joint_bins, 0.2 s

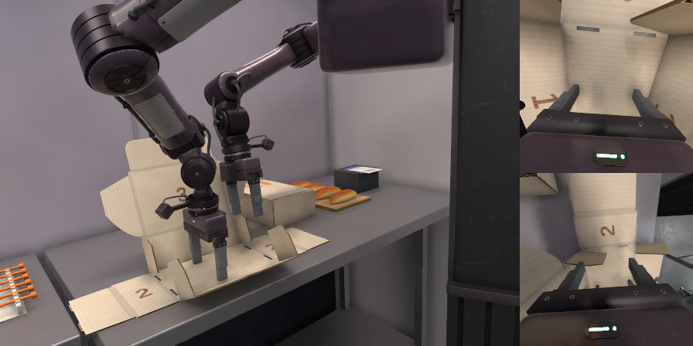R joints 73 24 -104 93 -69 -8 93, 377 -52 102, -15 7 -99, -90 41 16, 81. L joints 63 22 -106 82 -60 -22 33, 403 77 15, 0 0 -100, 91 -42 0, 100. Torso joints 930. Base. Camera -93 692 367, 49 -85 -20, -87 -49 -7

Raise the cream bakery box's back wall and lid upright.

124 129 130 125 128 138 124 189 128 128 128 128 128 128 128 232 128 128 128 128
